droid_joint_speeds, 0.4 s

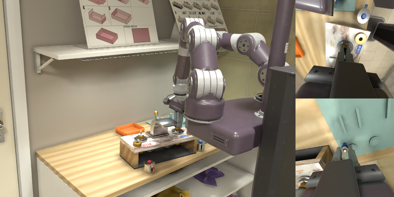R joints -5 50 30 81 -1 19 9, 464 -151 59, 0 0 -100, -6 -100 0, 24. L joints -30 37 31 87 1 26 -64, 409 -14 134, -1 0 -100, -100 6 1, 7. Torso joints 860. Base. Camera -652 937 686, 78 -56 -29, -58 -82 4

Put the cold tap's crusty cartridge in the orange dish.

[0.00, 0.07, 0.00, -0.05, 0.00, -0.02, 0.00, 0.71, 0.00, -0.21, -0.03, 0.12, -0.06, 0.05, 0.05, 0.95, 0.000, 0.000, 0.000, 0.000]
